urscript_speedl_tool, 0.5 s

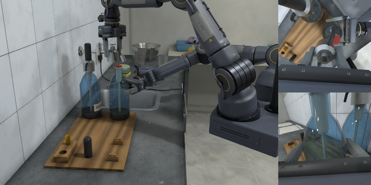R -101 434 1301, -69 4 -72, -72 0 69, 110. L -114 260 1276, 0 100 0, 84 0 54, 51. Base. Camera 587, 0 33 95, 100 0 0

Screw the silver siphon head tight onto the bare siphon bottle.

speedl(in_tool([-0.001, 0.000, 0.000, 0.00, 0.01, 0.00]), a=5) # right
rq_move(70) # right
speedl(in_tool([0.024, 0.053, -0.040, 0.01, 0.00, -0.04]), a=5) # left
rq_move(159) # left
set_base([0.000, 0.000, 0.000])
